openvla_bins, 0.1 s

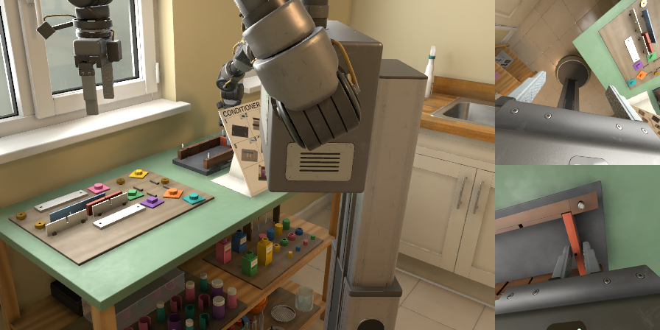R -62 -95 1900, -2 92 39, 63 -29 72, 21. L -286 -127 917, -2 92 38, -2 -38 92, 110. Base. Camera 693, 2 -92 -38

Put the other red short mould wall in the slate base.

128 127 128 128 128 128 60 128 128 128 128 128 128 255 128 128 128
